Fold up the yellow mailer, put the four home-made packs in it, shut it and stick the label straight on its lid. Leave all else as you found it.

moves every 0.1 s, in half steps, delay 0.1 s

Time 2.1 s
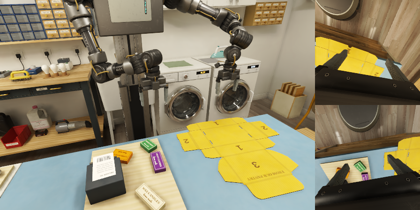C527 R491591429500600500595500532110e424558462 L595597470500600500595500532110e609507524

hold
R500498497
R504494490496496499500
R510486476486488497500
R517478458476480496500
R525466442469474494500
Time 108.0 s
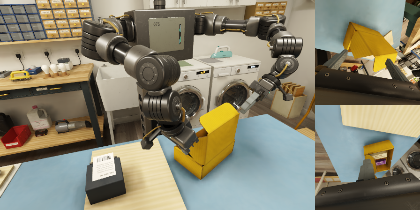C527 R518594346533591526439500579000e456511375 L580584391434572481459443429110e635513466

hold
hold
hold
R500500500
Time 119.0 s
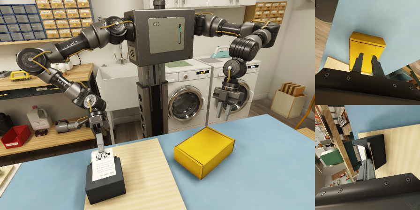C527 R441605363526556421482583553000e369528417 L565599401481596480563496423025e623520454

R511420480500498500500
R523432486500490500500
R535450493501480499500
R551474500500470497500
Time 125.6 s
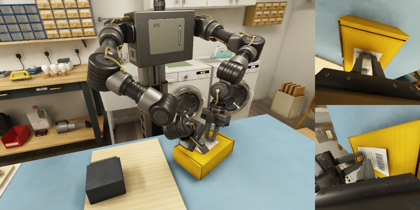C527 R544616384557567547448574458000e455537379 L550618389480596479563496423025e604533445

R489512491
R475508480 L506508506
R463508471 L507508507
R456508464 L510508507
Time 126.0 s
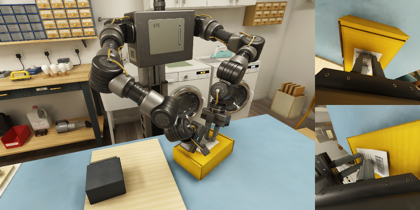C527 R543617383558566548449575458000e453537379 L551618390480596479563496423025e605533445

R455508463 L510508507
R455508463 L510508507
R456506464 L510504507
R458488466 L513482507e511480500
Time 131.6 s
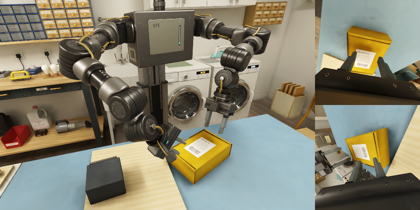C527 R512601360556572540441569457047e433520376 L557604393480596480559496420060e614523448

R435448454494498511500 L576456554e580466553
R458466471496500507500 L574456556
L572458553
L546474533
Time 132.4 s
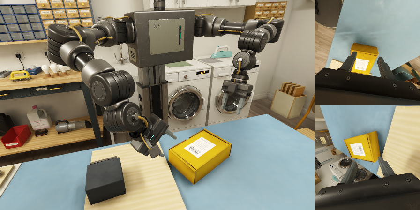C527 R503594354552576538438565455060e430513376 L575593406480596481559496419060e631516461

hold
hold
hold
L500500500
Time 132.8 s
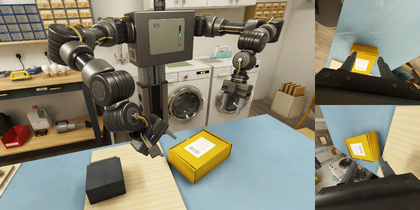C527 R504594354552576538438565455060e430513376 L575593406480596481559496419060e631516461

hold
hold
hold
hold
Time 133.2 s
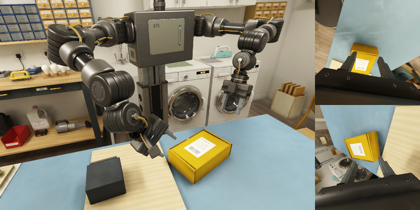C527 R504594354552576538438565455060e430513376 L575593406480596481559496419060e631516461

hold
hold
hold
hold
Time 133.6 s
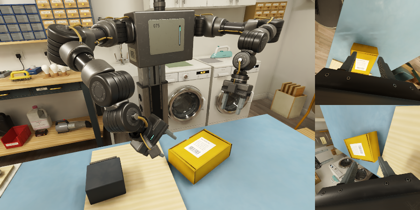C527 R503594354552576538438565455060e430513376 L575593406480596481559496419060e631516461

hold
hold
hold
hold
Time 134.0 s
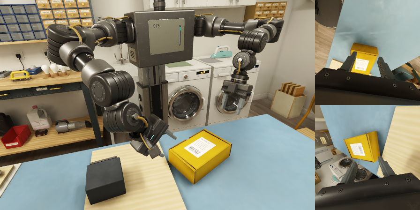C527 R504594354552576538438565455060e430513376 L575593406480596481559496419060e631516461

done
